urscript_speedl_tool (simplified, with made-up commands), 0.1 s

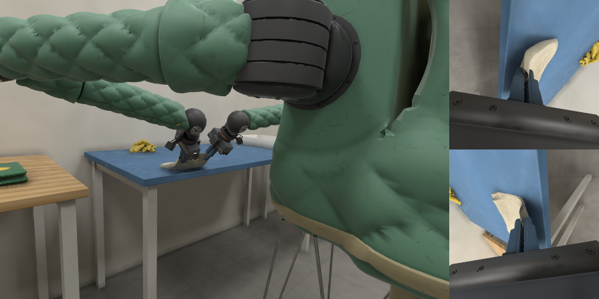R -70 184 1057, -59 74 31, 53 65 -55, 3. L -155 184 974, -25 74 63, -53 -65 55, 4. Base. Camera 1040, 1 14 99, 100 -4 0

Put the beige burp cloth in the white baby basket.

right: speedl(in_tool([-0.023, -0.122, -0.067, -0.42, 0.02, 0.08]), a=5)
right: rq_move(255)
left: speedl(in_tool([-0.019, 0.121, -0.065, 0.38, 0.00, -0.12]), a=5)
left: rq_move(243)
set_base([0.000, 0.000, 0.00])
